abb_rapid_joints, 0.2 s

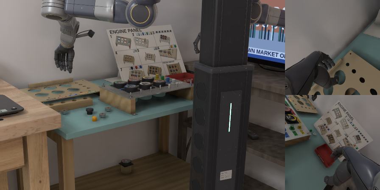R joints 80 80 -86 108 89 -61 -12, 452 -268 174, 0 0 -100, 79 62 0, 62, tips 15 8 124, 24 85 125, 6 85 125, -10 40 66, -21 39 60. L joints 62 93 -111 80 76 -36 33, 586 371 106, 0 0 -100, -100 -5 0, 34, tips 15 -22 124, 21 -72 125, 4 -71 125, -12 -72 121, -28 -74 109. Torso joints 575. Base. Camera -1219 730 500, 89 -36 -27, -37 -93 1
T_ROB_R: MoveAbsJ [79.6,79.7,-85.6,107.9,88.8,-60.8,-12.4], vmax, fine, tool0;
T_ROB_R: g_MoveTo 62.3;
T_ROB_R: Set_thumb [14.8,8.0,124.4];
T_ROB_R: Set_index [24.2,85.5,125.1];
T_ROB_R: Set_middle [6.4,85.1,125.4];
T_ROB_R: Set_ring [-10.0,40.4,65.9];
T_ROB_R: Set_little [-21.2,39.1,59.7];
T_ROB_L: MoveAbsJ [61.7,92.8,-110.6,80.4,76.3,-36.4,32.9], vmax, fine, tool0;
T_ROB_L: g_MoveTo 34.3;
T_ROB_L: Set_thumb [15.1,-22.2,124.1];
T_ROB_L: Set_index [20.7,-71.7,125.4];
T_ROB_L: Set_middle [4.0,-71.4,125.2];
T_ROB_L: Set_ring [-12.3,-71.7,121.4];
T_ROB_L: Set_little [-27.8,-74.4,109.5];
Set_torso [575.0];
Set_base [0.0,0.0,0.0];

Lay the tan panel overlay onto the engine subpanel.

T_ROB_R: MoveAbsJ [79.6,79.8,-85.4,107.9,88.9,-60.9,-12.4], vmax, fine, tool0;
T_ROB_R: Set_thumb [14.8,8.1,124.4];
T_ROB_R: Set_index [24.1,86.1,125.1];
T_ROB_R: Set_middle [6.4,85.3,125.4];
T_ROB_R: Set_ring [-10.3,41.0,65.4];
T_ROB_R: Set_little [-20.8,39.2,59.8];
T_ROB_L: MoveAbsJ [60.1,90.9,-110.6,70.5,81.7,-36.0,26.5], vmax, fine, tool0;
T_ROB_L: g_MoveTo 34.6;
T_ROB_L: Set_thumb [15.2,-21.9,124.2];
T_ROB_L: Set_index [20.6,-71.7,125.4];
T_ROB_L: Set_middle [3.7,-71.6,125.2];
T_ROB_L: Set_ring [-12.4,-71.6,121.5];
T_ROB_L: Set_little [-27.7,-74.0,109.5];
Set_torso [573.8];
Set_base [-0.2,-0.1,0.0];
